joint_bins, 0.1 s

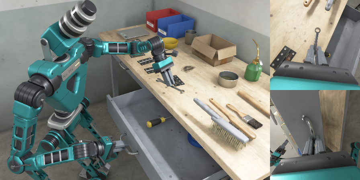R joints -13 24 0 128 -116 57 53, 398 -135 797, 57 71 -41, -30 -28 -91, 11. L joints 69 43 -49 106 67 -90 -156, 535 171 968, 48 -25 -84, -46 -89 0, 13. Torso joints 101. Camera 679 -776 1614, -27 76 -59, 95 32 -2

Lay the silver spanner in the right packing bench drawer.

128 128 128 128 128 128 128 1 131 116 123 123 125 128 128 0 128
